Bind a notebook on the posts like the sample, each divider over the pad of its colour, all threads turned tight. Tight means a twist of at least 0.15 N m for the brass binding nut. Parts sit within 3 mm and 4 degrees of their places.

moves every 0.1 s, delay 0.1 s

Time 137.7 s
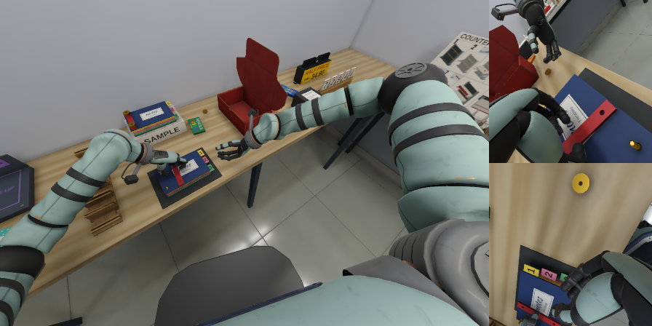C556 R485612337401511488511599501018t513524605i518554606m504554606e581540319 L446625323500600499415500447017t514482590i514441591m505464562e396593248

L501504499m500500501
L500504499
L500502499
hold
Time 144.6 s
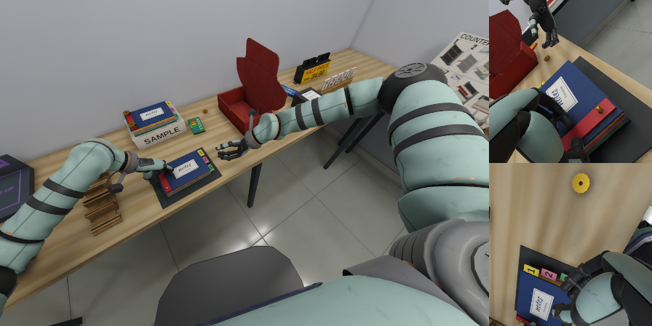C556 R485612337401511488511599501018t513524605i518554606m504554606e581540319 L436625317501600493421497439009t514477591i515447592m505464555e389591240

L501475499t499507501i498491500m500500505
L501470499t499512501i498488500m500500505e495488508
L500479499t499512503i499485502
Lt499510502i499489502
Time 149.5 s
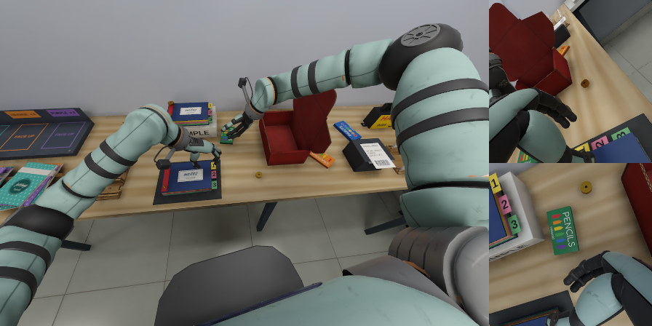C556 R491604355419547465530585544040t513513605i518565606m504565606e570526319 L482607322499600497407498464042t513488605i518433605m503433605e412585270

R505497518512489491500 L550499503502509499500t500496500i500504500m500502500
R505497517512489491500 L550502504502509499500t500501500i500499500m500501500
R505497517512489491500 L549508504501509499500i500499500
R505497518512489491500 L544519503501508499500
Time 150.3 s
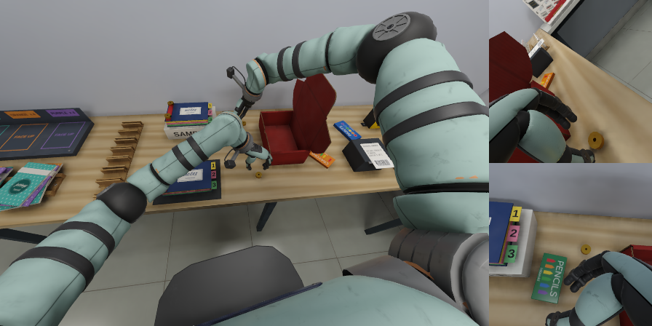C556 R497604372450579463527554580040t513513605i518565606m504565606e558524319 L520620326500600499401500487039t513487605i518435605m503435605e443587278

R504497517512489491500 L501503499501500500500
R504497516512489491500 Le503503498
R504497516512489491500
R505499516512489491500
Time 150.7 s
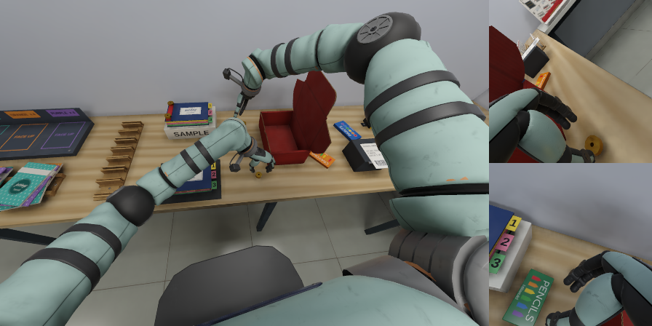C556 R499604380468590471517535592040t513513605i518565606m504565606e554525319 L521623326500600500401500488039t513487605i518435605m503435605e444589277

R505502516512489491500
R505507516512489490500
R505513516512489490500
R505522516512489491500e491527505
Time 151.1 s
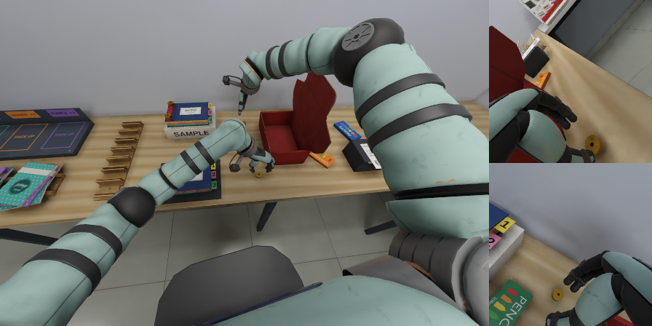C556 R502607389485598484504516599040t513513605i518565606m504565606e549528320 L521623326500600500401500488039t513487605i518435605m503435605e444589277

R505530516511489492500e494536504
R505531513509491493500e492536503
R504526508507493495500
R502515503505497497500
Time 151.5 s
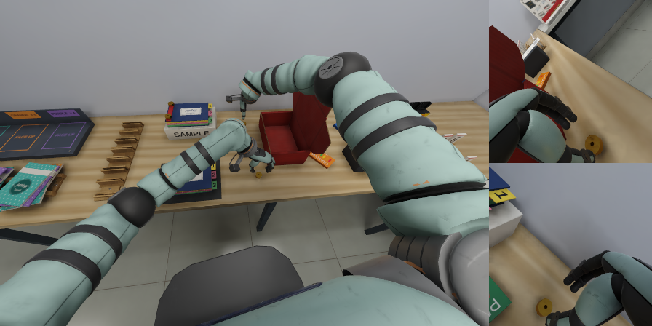C556 R505620396498600497490503599040t513513605i518565606m504565606e547541321 L521623326500600500401500488039t513487605i518435605m503435605e444589277

hold
hold
R500497497500500500500
R500498498
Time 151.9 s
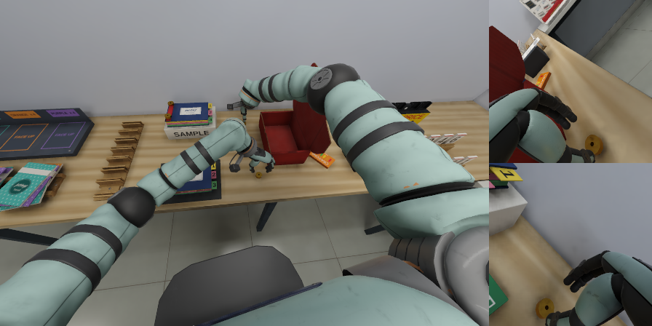C556 R505622397500600500488500599040t513513605i518565606m504565606e546542321 L521623326500600500401500488039t513487605i518435605m503435605e444589277

hold
hold
hold
hold
R499497497
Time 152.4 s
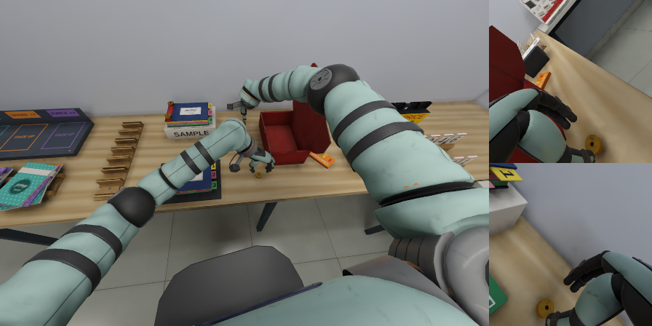C556 R505623397500600500488500599040t513513605i518565606m504565606e546542321 L521623326500600500401500488039t513487605i518435605m503435605e444589277

R499497496
hold
hold
hold
R500511497 L499509500
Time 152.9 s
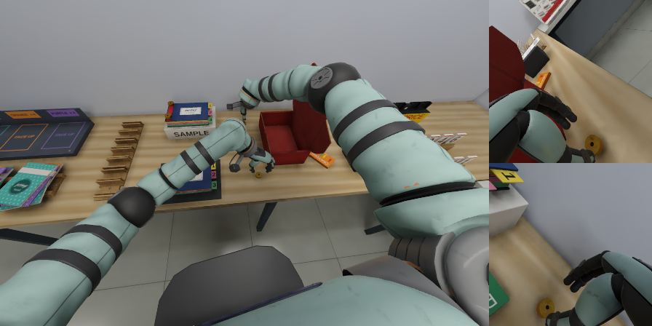C556 R505622397500600500488500599040t513513605i518565606m504565606e546542321 L521623326500600500401500488039t513487605i518435605m503435605e444589277

R499521497t500501500i500499500m500499500 L498519501500501500500t500499500
R499519498 L499518500t500495500i500503500m500502500
R500512498500499500500 L500512499t500499500i500501500m500501500
R500507497 L499508498t500496500i500503500m500502500
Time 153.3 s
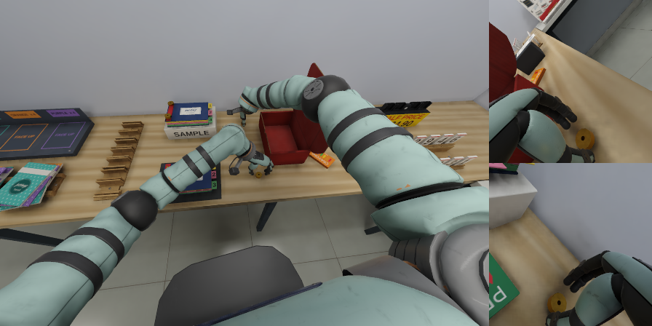C556 R505630397500600500488500599038t513514605i518565606m504564606e545549320 L521630326500600500401500489036t513485605i517436605m503435605e446591275

R500503497 L499505498t500501500i501500500m500501500
R500501498 Li501500500m501500500
Li500499500m500499500
hold
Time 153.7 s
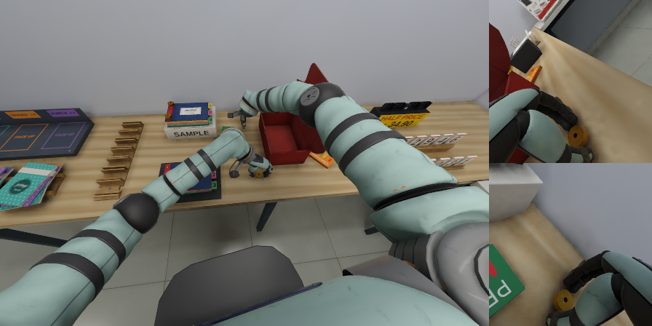C556 R505632397500600500487500599038t513514605i518564606m504564605e544551320 L521632327500600500401500488035t513484605i518436605m504436605e446592275

Rt500504500i500496500m500497500 Lt500497500i499503500m500503500
Rt500506500i500493500m500495500 Lt500495500i500505500m500505500
R500499497m500495500
R500499497t500506500i500493500m500494500 Lt500495500i500505500m500505500
Rt500506499i500492499m500494499 Lt500495500i500505500m500505500
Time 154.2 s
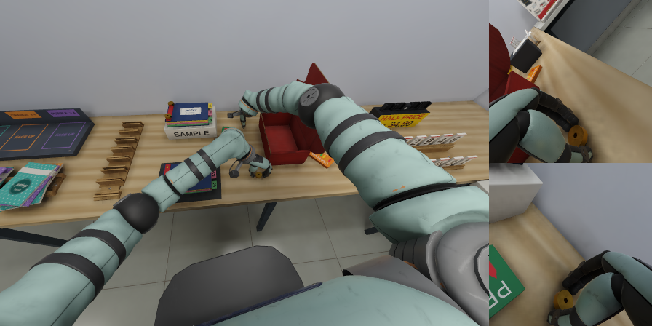C556 R505632397500600500487500599029t513518605i518559606m504559605e544551320 L521632327500600500401500488028t513481605i518441605m504440605e446592275

Rt500507499i500492499 Lt500495500i500505500m500505500
Ri500493500m500495500 Lt500495500i500505500m500505500
Rt500501500i500499500m500498500 Lt500500499i500501500m500505500
Rt500504499i500498499m499500500 Lt500497499i500502499m500501499
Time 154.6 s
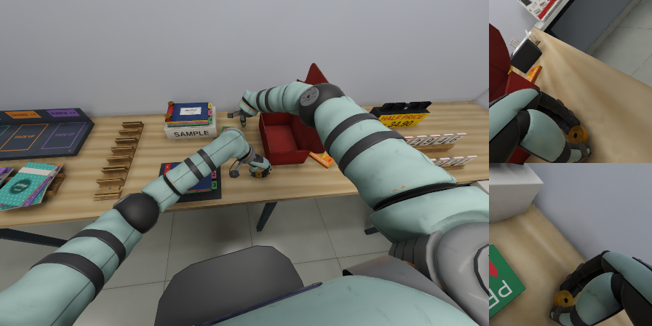C556 R505632397500600500487500599020t513521605i518553606m504554605e544551320 L521632327500600500401500488020t513478605i518445606m504445606e446592275

Rt501509498i500496498m500499499 Lt500493498i500504499m500501499
Rt501513497i500493498m500498499 Lt501488497i500506498m500501499
Rt501512497 Lt501487497i500507498m500503499
Rt501512497i499492498m500496499
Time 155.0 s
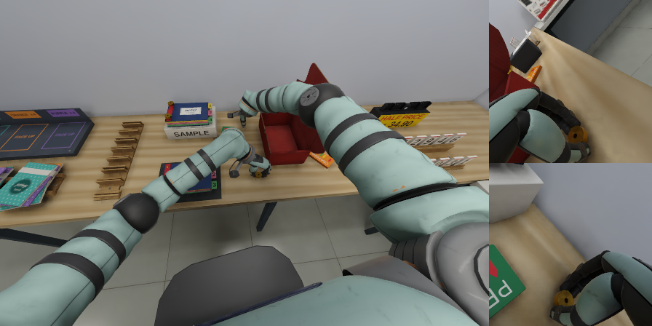C556 R505632397500600500487500599019t513522605i518552605m504555605e544551320 L521632327500600500401500488019t513477604i518445605m504445605e446592275

Lt501493499i499505499m500503499
hold
hold
L500495499
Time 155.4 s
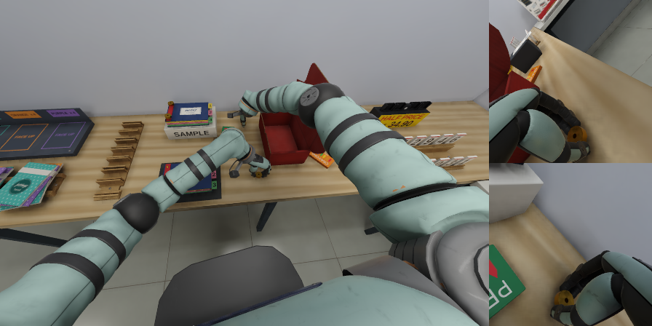C556 R505632397500600500487500599018t513523604i518552605m503554605e544551320 L521632327500600500401500488019t513477605i518446605m503445605e446592275

L499491499
L494484497500499500500
L488476496500498499500
R500495498 L482466494500497499500t500491498
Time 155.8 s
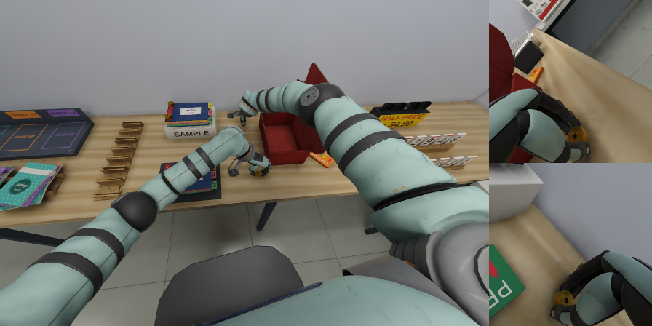C556 R504632397500600500487500599018t513523604i518552605m503554605e544551320 L518625326500600500401500487019t513477605i518446605m503445605e442591276

R499491497 L477459492499496500500
R496483494500499500500 L473458491499495500500t501489497i500507498m500503499e468482506
R493475490500498500500 L469462489500495500500m500504499
R489465485500496500500e510472501 L462473487500494500500
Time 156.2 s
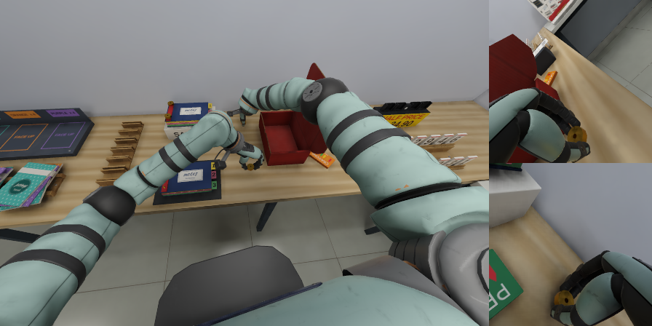C556 R503628396500600500486500599018t513523604i518552606m503554605e545544320 L508610323501600500402501481018t513477605i518446605m503445605e427585277

R484459482500495500500 L455484485499492500500
R479460478500493500500 L453492485499492500500
R475467473500492500500 L452497485499492501500
R471478468500490500500 L451499484499492500500
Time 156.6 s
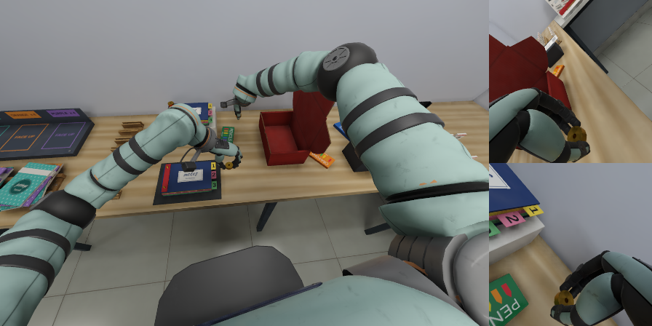C556 R496612388500600500477500597018t513523604i518552606m503554605e548529319 L489605317501600500405501469018t513476604i518446605m503445606e408584269

R467488465499489500500 L451499484499492500500e463503469
R466495464499489500500 L452499485500492501500
R466498464500489500500 L452499485500491501500
R466498464500488500500 L452499485499491500500
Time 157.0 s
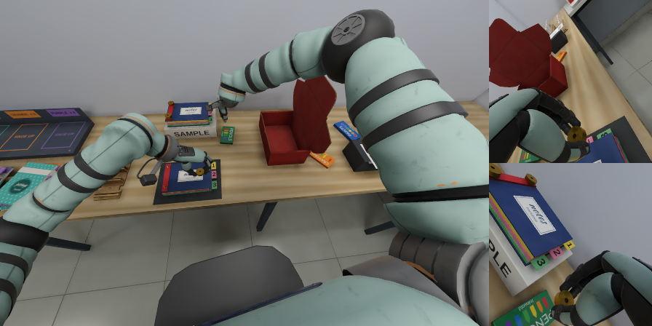C556 R482608373500600500462500592018t513523604i518552606m503554605e543523317 L468604310500600501409501458018t513476604i518446605m503445606e393584254

R466498464499488501500 L452499485499492500500e473495461
R467499464499489501500 L453499484499492500500
R467498464500489500500 L453500485500491501500
R467498465500489500500 L453500485500492501500
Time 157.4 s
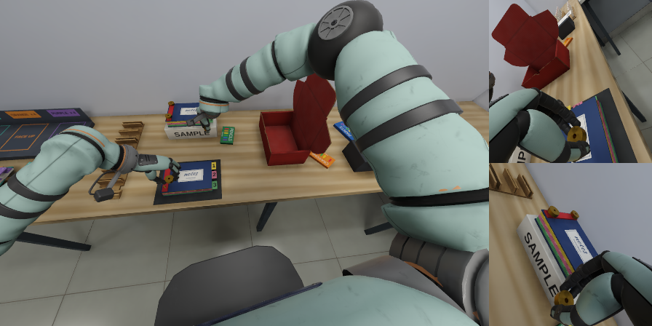C556 R466608357500600500446500584018t513523604i518552606m503554605e535521315 L447605303501600500416501446018t513476604i518446605m503445606e381580235

R468499465500489500500 L453499485499492500500e484489460
R468500465500489500500 L453501485499491500500e488491460
R468503465500489501500 L454505485500492501500e492491461
R469509466499489501500 L456511486500492501500e496494464
